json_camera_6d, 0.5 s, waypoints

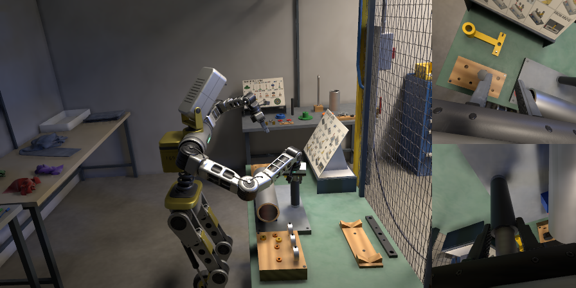R 392 183 1761, 20 65 73, -97 1 25, 43. L 291 -82 2060, 49 83 26, 9 25 -96, 42. Base. Camera 1775, -10 -93 -35
{"right": {"position": [0.392, 0.183, 1.761], "rotation": [-0.155, 0.759, -0.632, -0.968, 0.011, 0.250], "gripper": 0.043}, "left": {"position": [0.291, -0.082, 2.060], "rotation": [0.866, -0.498, -0.052, 0.087, 0.251, -0.964], "gripper": 0.042}, "base": [0.000, 0.000, 0.000]}

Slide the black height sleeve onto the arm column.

{"right": {"position": [0.392, 0.184, 1.761], "rotation": [-0.156, 0.758, -0.634, -0.968, 0.010, 0.249], "gripper": 0.066}, "left": {"position": [0.290, -0.082, 2.060], "rotation": [0.867, -0.496, -0.052, 0.085, 0.250, -0.965], "gripper": 0.042}, "base": [0.000, 0.000, 0.000]}
